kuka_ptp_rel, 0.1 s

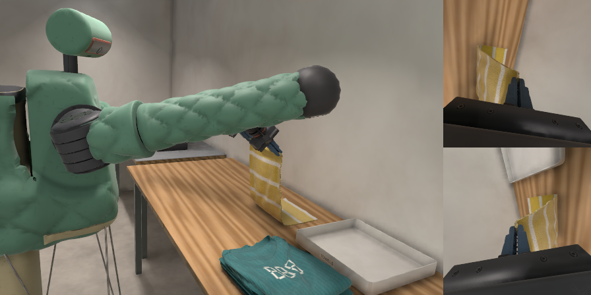R joints 109 31 -110 117 51 -73 6, 802 -20 333, 73 -1 -68, -68 1 -73, 4. L joints 72 51 -64 122 43 -85 -26, 800 205 344, 73 -1 -68, 68 -1 73, 3. Torso joints 692. Base. Camera 29 -1081 644, 43 87 -23, 90 -43 5

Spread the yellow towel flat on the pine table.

R: PTP_REL {A1 -0.73, A2 0.12, A3 -0.21, A4 1.25, A5 -0.36, A6 -0.57, A7 0.97}
R: GRIP(0.0)
L: PTP_REL {A1 -1.03, A2 0.67, A3 -0.21, A4 1.43, A5 -0.16, A6 -0.15, A7 0.80}
L: GRIP(0.0)
